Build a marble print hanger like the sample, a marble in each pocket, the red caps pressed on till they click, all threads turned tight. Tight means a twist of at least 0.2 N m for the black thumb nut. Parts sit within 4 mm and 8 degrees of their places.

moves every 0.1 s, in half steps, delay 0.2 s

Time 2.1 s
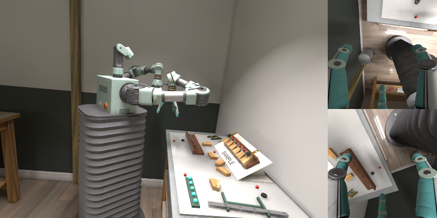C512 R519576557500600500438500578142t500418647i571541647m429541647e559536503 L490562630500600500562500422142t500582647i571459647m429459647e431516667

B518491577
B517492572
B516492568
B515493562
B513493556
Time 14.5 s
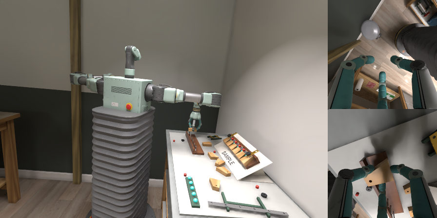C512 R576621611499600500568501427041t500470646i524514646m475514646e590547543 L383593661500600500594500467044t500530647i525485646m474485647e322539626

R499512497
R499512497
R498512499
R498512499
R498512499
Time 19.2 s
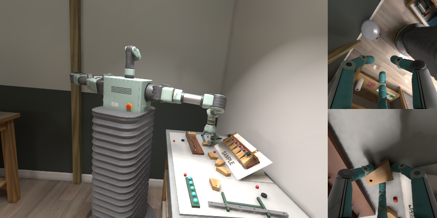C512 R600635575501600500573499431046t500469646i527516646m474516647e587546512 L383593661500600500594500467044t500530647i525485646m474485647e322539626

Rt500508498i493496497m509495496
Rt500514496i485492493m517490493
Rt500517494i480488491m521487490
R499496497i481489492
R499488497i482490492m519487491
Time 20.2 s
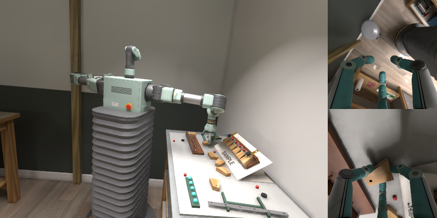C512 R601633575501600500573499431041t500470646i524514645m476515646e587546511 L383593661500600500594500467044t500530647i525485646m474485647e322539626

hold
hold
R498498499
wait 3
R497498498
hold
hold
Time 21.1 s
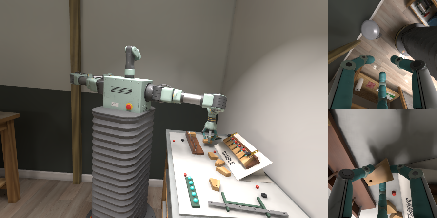C512 R600629575501600500573499431041t500470646i524514645m476515646e586546510 L383593661500600500594500467044t500530647i525485646m474485647e322539626

hold
R479480517502502501500
R456462538502504501500i483491493m518486491
R429452566502506501500
R412454581500510500500
R409462586500510500500e519500581
R416470579500510500500e517496580
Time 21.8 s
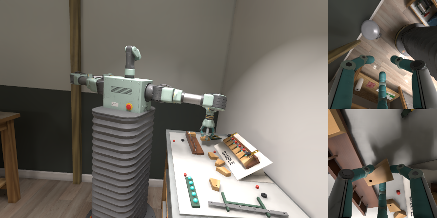C512 R593624582500600500571500430041t500470646i524514645m476514646e588546515 L383593661500600500594500467044t500530647i525485646m474485647e322538626

R436484559
R456498538
R476506518
R490506505502502501500
hold
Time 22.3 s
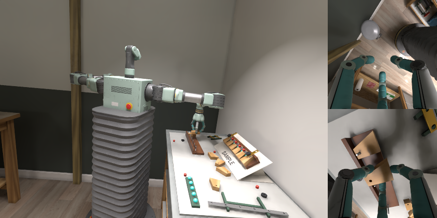C512 R579620595500600500567500426041t500470646i524514645m476514646e590545527 L383594661500600500594500466044t500530647i525485646m474485647e322538626

hold
R499498497500500500500
hold
Rt500517493
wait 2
R498496499
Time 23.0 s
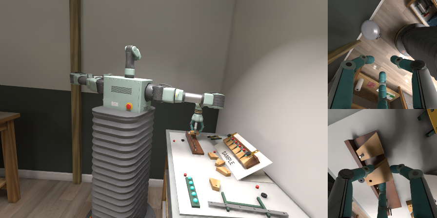C512 R578621596500600500567500426041t500470646i524514645m476514646e590546528 L383593661500600500594500467044t500530647i525485646m474485647e322538626

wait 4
R496498500
R490498501
R489502502497500501500
R493506500
R497510501
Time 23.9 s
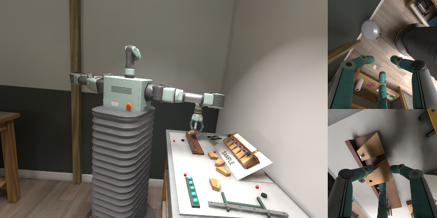C512 R577621596500600500567500426041t500470646i524514645m476514646e590546529 L383593661500600500594500467044t500530647i525485646m474485647e322538626

R499510497
R499512497
R499512497
R498512499
R498512499
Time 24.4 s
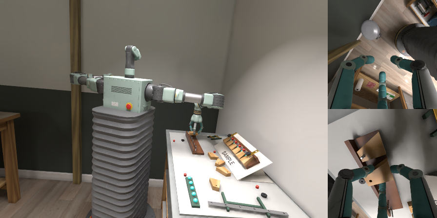C512 R577623597500600499567500426041t500470646i524514645m476514646e590546530 L383593661500600500594500467044t500530647i525485646m474485647e322538626

R498512499
R499512497
R499512497
R499512497
R498512499i484490494
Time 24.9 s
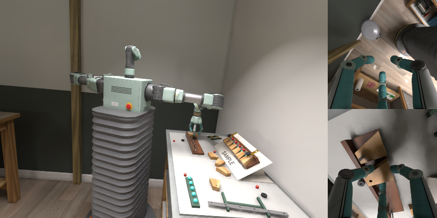C512 R576627597500600499567500426041t500470646i524514645m476515646e590548531 L383593661500600500594500467044t500530647i525485646m474485647e322538626

R500512500
R501512498
R501510498t500512496i488493496m513490495
R499506497t500503499i497498499m504497499
Rt500499500i501500500m499500500
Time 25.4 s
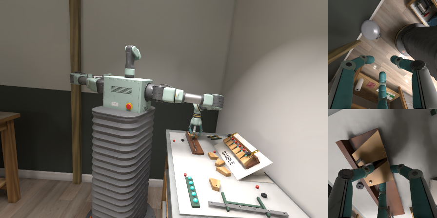C512 R577630597500600499567499426041t500471646i524514646m476515646e590548531 L383593661500600500594500467044t500530647i525485646m474485647e322538626

Rt500498500i502501500m498501500
R498498499t500498500
hold
hold
Rt500501500
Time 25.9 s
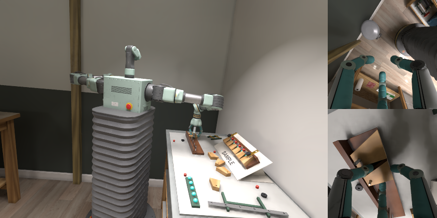C512 R577631597500600499567500426046t500467646i526515646m473516646e590549532 L383593661500600500594500467044t500530647i525485646m474485647e322538626

hold
hold
R499464497
R500434500500494500500
R503424514503470499500
R503440528502440501500t500497500i504503500m496502500
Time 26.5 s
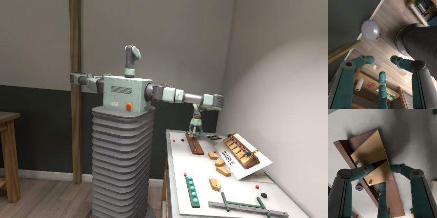C512 R576630597500600499567499426046t500468646i526515646m473516646e590548532 L383593661500600500594500467044t500530647i525485646m474485647e322538626

R503460543500414500500t500495500i506503500m495503500
R503474550500402500500m495502500e504486553
R505482551500406500500i503502500e503484554
R506486547501418498500
R504490531501444498500t500499500i501501500
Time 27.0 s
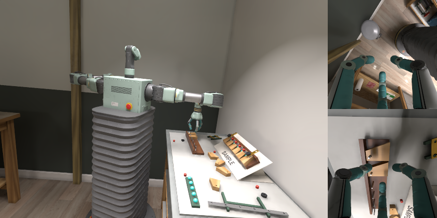C512 R577618603500600500591500459055t500464646i531518646m469518646e590545535 L383593661500600500594500467044t500530647i525485646m474485647e322538626

hold
R501498503500490500500
R499498497
hold
hold
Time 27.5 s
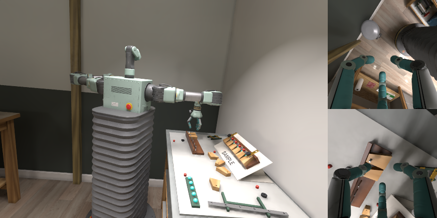C512 R578617609500600500600500497058t500463646i532519646m468518646e590543541 L383593661500600500594500467044t500530647i525485646m474485647e322538626

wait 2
B499500494
B499499483
B498498469
B497497457
B495497446
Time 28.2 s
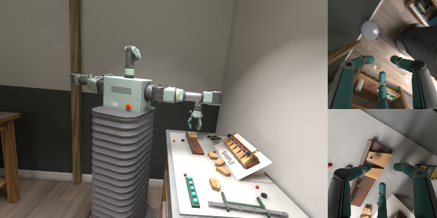C512 R579617606500600500600500495058t500463646i533519646m468518646e590543538 L385594662500600500594500465044t500530647i525485646m474485647e324538628

B495496437
B494496430
B494496425
B493496422
B493495420
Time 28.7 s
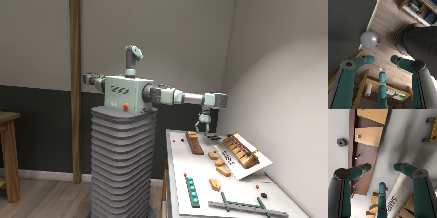C512 R590617575500600500597500475058t500463646i533519646m468518646e587543506 L411593668500600500585500447044t500530647i525485646m474485647e344538648

B494495421
B494496425
B494496431
B495496438
B496497448
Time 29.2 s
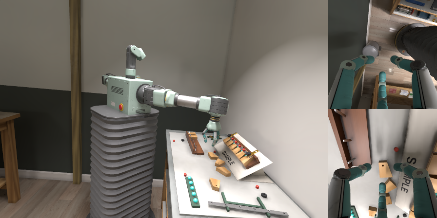C512 R593617525500600500584500446058t500463646i533519646m468518646e566543457 L451593668500600500564500423044t500530647i525485646m474485647e383538670

B497498459
B498498471
B499499483
hold
hold
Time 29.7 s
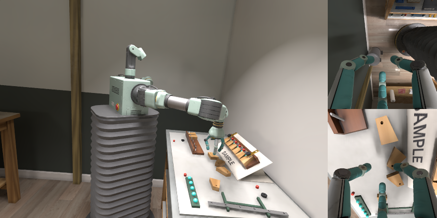C512 R588617501500600500575500434058t500463646i533519646m468518646e555543440 L470593664500600500552500415044t500530647i525485646m474485647e401538675

hold
hold
hold
hold
R520500506500474500500
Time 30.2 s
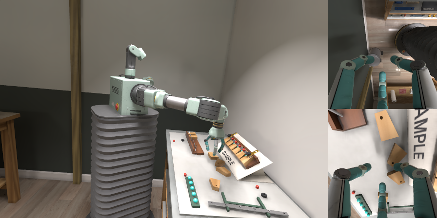C512 R588617499500600500575500433058t500463646i533519646m468518646e554543439 L471594664500600500551500414044t500530647i525485646m474485647e402538676

R543504514500446500500
R561512520500420500500
R565520521500412500500
R553528518501426498500
R537530512501446498500
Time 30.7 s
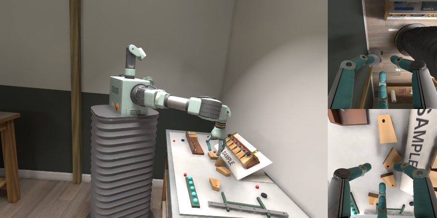C512 R595618502500600500591500459058t500463646i533519646m468518646e558543445 L471593663500600500551500414044t500530647i525485646m474485647e402538676

R518524505501470498500
R506514502
hold
hold
hold
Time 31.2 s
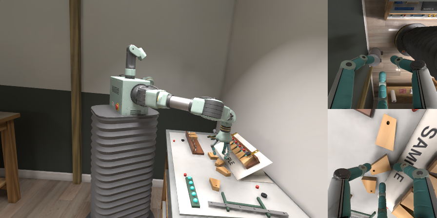C512 R601624504500600500599500489058t500463646i533519646m468518646e560545449 L471593663500600500551500414044t500530647i525485646m474485647e402538676

R500526500500500500500
R501554498
R499568497
R499556497t500503500i497498500m503498500
R498534499t500504500i496498500m504498500
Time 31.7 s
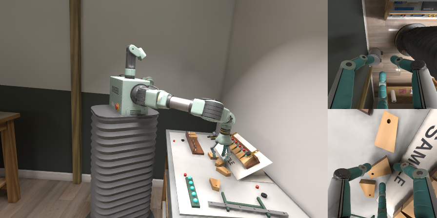C512 R602631504500600500599500489058t500463646i533519646m468518646e561548451 L471593664500600500551500414044t500530647i525485646m474485647e402538676

Ri496498500m504498500
Rt500504500i496498500m504498500
R497498498t500504500i496498500m504498500
Rt500504500i496498500m504498500
Rt500504500i496498500m501499500
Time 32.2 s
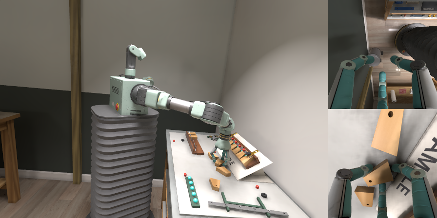C512 R602635504500600500599500489048t500467646i528516646m472516646e562550452 L471593663500600500551500414044t500530647i525485646m474485647e402538676

Rt500499500i496497500m499500500
Rt500503500i497498499m504497499
Rt500509497i489493496m513492495
Rt500516494i483490492m521488491
Rt500517494i481489491m522487490
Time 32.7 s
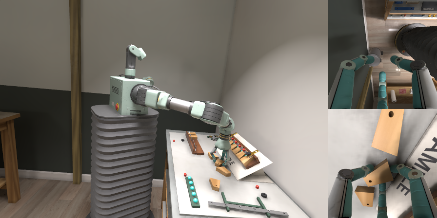C512 R602635504500600500599500489043t500470647i524514646m474515647e561550452 L471593664500600500551500414044t500530647i525485646m474485647e402538676

R498496499t500516494i482490491m520487490
R498488499
R498476499
R498464499i482491492
R498460499
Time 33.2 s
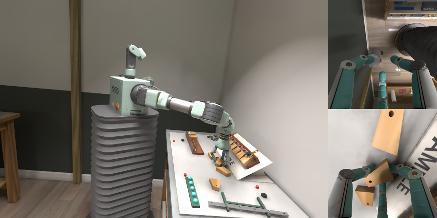C512 R602634504500600500599500489040t500471646i523513646m476515646e561549451 L471593663500600500551500414044t500530647i525485646m474485647e402538676

R498468499
Rm519486491
hold
hold
hold
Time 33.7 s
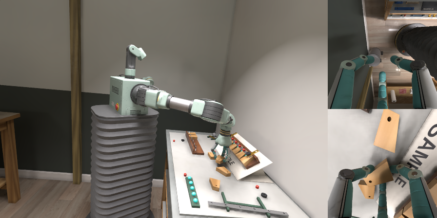C512 R602629504500600500599500489040t500471646i523513646m475515646e561547450 L471593663500600500551500414044t500530647i525485646m474485647e402538676

hold
hold
R498496499i482492492m519485490
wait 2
R490484527500506500500
R481474559500516500500
R469468599500524500500
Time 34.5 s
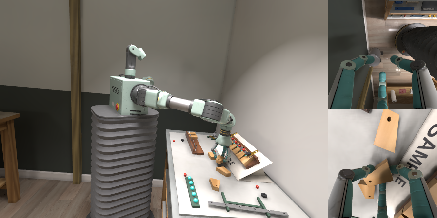C512 R602629504500600500599500489040t500471646i523514646m475515646e561547451 L471593663500600500551500414044t500530647i525485646m474485647e402538676

R461472623500532500500
R454476637500536500500
R453480643500538500500
R452484645500540500500
R452484645500540500500
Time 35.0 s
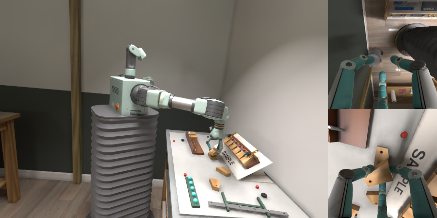C512 R596624523500600500596500472040t500471646i523514646m475515646e566546461 L471593664500600500551500414044t500530647i525485646m474485647e402538676

R453484643501540498500
R453484643503538499500
R452484640503538499500m518485491
R455484635503536499500
R458486623501534498500
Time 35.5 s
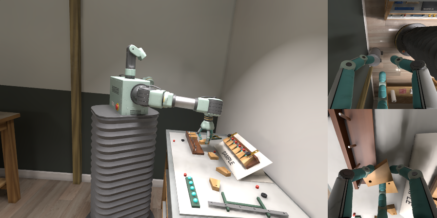C512 R586621553500600500584500446040t500471646i523514646m475515646e572548486 L471594664500600500551500414044t500530647i525485646m474485647e402538676

R465490606500530500500
R472498580500522500500i484491493m519485490
R481508552
R491510525
R495508508503502499500
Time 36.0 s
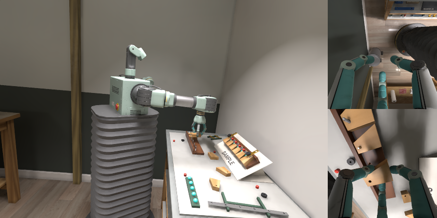C512 R578620579500600500569499428040t500471646i522514645m474514646e571549509 L471594664500600500551500414044t500530647i525485646m474485647e402538676

hold
hold
R499498497500500500500
hold
hold
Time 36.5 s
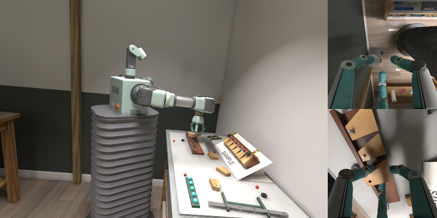C512 R577621582501600501567500426040t500471646i522514646m474514646e570550512 L471593664500600500551500414044t500530647i525485646m474485647e402538676

hold
hold
R500496496
R502496494
hold
Rt499516494i485490493
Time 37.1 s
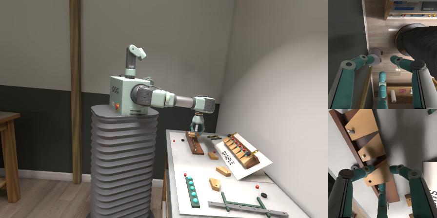C512 R577621582501600500568500426040t500471646i522514646m474514646e570550513 L471594664500600500551500414044t500530647i525485646m474485647e402538676

hold
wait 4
R498498496
R497502498498498499500
R497506498
R497510498t499516494i486491494m520485490
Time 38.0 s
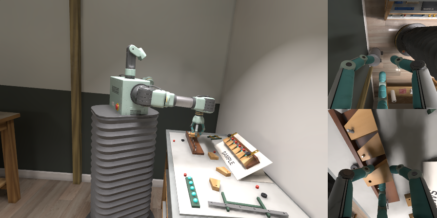C512 R577621582501600500568500426040t500470646i523513646m475514646e570550512 L471594664500600500551500414044t500530647i525485646m474485647e402538676

R498512496
R498512496
R499512497
R499512497t499517493m520485489
R499512497
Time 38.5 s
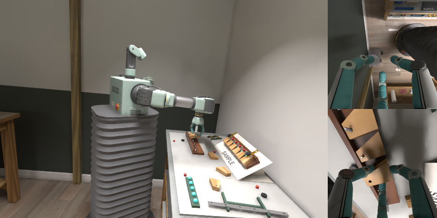C512 R577624582501600499568499427040t500470646i523513646m475514646e570552513 L471594664500600500551500414044t500530647i525485646m474485647e402538676

R499512497
R499512497
R499512497t499516494i486492494m519485490
R499512497
R499512497
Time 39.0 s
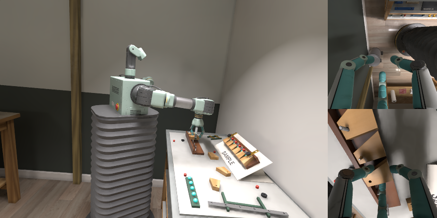C512 R577627582501600499568499427040t500470646i523513646m475514646e570553513 L471594664500600500551500414044t500530647i525485646m474485647e402538676

R499512497
R499512497
R499510497t500509497i492496497m511491495
R499506497t500501500i499500500m501499500
Rt500499500i501501500m499501500
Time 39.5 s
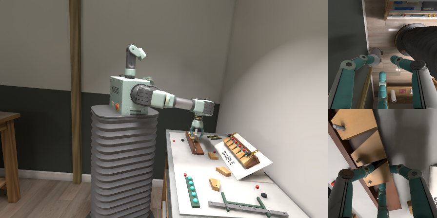C512 R577631582501600499568499427041t500470646i523513646m475514646e569556514 L471594664500600500551500414044t500530647i525485646m474485647e402538676

Rt500498500i502501500m498501500
Rt500498500i502501500m498501500
Ri502501500
hold
Ri503502500
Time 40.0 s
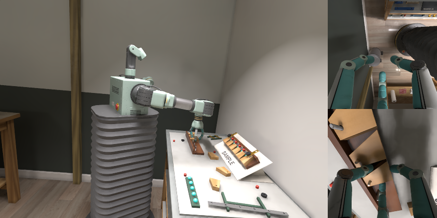C512 R577631582501600499568499427047t500467647i526515646m472516647e569556514 L471594664500600500551500414044t500530647i525485646m474485647e402538676

Rm499501500
hold
Ri502501500
Rt500499500
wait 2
R498462496
R499430494500506500500
R505424477500532500500
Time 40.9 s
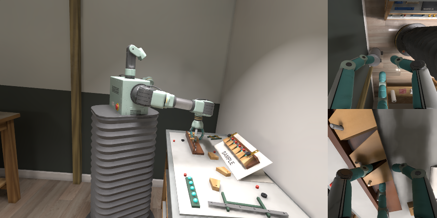C512 R577630582501600499568499427051t500466647i529517646m471517647e569555514 L471594664500600500551500414044t500530647i525485646m474485647e402538676

R511448457500564500500t500496500i503502500m496502500
R516474442500592500500
R518486435502604501500t500497500
R518492435502608501500
R518494435500608500500
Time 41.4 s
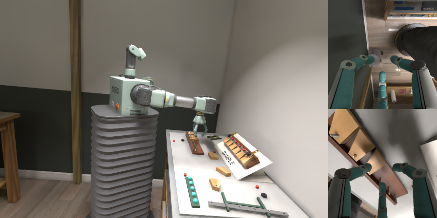C512 R579620576501600499537499407058t500463647i532518646m468519647e571550508 L471594664500600500551500414044t500530647i525485646m474485647e402538676

R518496435500610500500
R518496435500610500500
R518498435500610500500
R518498435500608500500
R518498435500608500500e493526448
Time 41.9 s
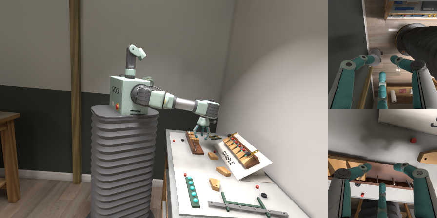C512 R583619563500600500460500408059t500462647i532519646m467519647e572553495 L471594664500600500551500414044t500530647i525485646m474485647e402538676

R518498435500610500500e490530449
R518498435500610500500
R518498435500610500500
R518498435500608500500
R517498437500608500500
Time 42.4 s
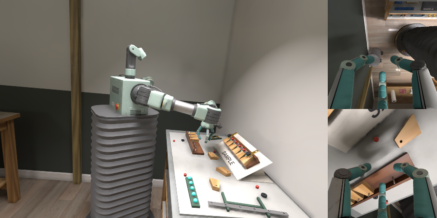C512 R587619550500600500407500464059t500462647i532519646m467519647e570558482 L471593664500600500551500414044t500530647i525485646m474485647e402538676

R517498437500608500500
R518500435500610500500
R518500435500610500500
R518500435498610499500
R517504437498608499500
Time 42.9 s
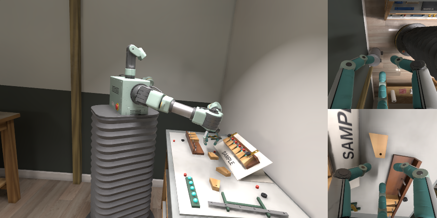C512 R591619537500600500409500542059t500462647i532519646m467519647e567562471 L471594664500600500551500414044t500530647i525485646m474485647e402538676

R517506440500606500500
R515514448500588500500
R511520457500568500500
R505520474500540500500
hold
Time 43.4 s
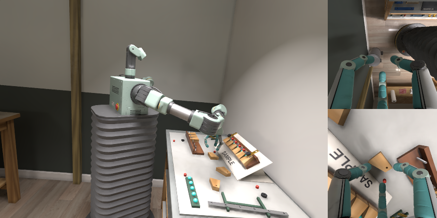C512 R595621524500600500461500592059t500462647i532519646m467519647e563566462 L471593664500600500551500414044t500530647i525485646m474485647e402538676

R500504496
hold
hold
hold
hold
hold
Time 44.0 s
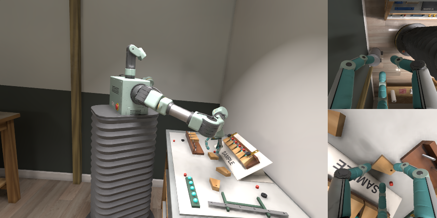C512 R596624522500600500473500596059t500462647i532519646m467519647e562568460 L471593664500600500551500414044t500530647i525485646m474485647e402538676

R497498501
hold
hold
R497498501
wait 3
R498526499
R499552497
R498564496
